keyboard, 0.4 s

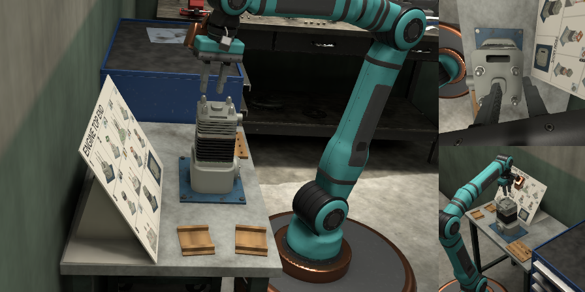R 21 448 1197, -9 100 -3, -94 -9 -33, 32. Camera 728, 4 45 89, 100 -9 0

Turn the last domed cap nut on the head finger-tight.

> d47 r16 w31 i3 q32 j17 z28
